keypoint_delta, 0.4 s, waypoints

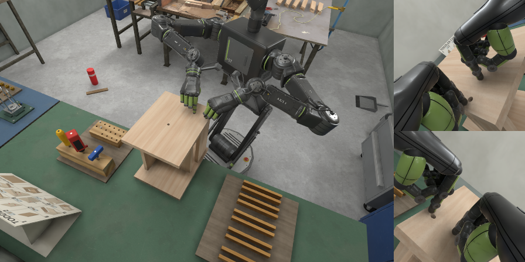R 25 658 656, 2 91 -40, -14 -40 -91, 0, tips 21 44 80, 17 50 125, 6 44 75, -10 40 66, -22 39 60. L 81 658 622, -38 92 -6, 85 38 36, 0, tips 21 -44 80, 18 -47 124, 6 -43 74, -10 -40 67, -22 -39 59. Base. Camera 1778, 4 77 64, 100 -6 0

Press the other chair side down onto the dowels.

R500503501499499499500499499t501501500i501495499m500500501r500500500l500500500 L500503500500499498500499499t500499501i499499500m500500501r500500500l500500500 B500500500
